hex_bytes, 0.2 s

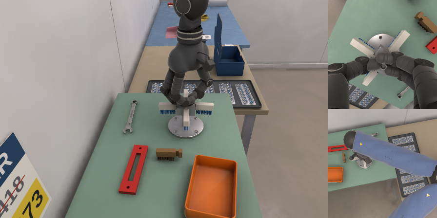R 50 382 547, -1 100 -1, -88 -1 -48, 0, tips 0 -12 159, 15 -2 155, -15 15 162. Base. Camera 1360, -3 59 80, 100 5 0

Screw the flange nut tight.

7FF81C8028087F7C75FFF800800800800800800800800800800800800
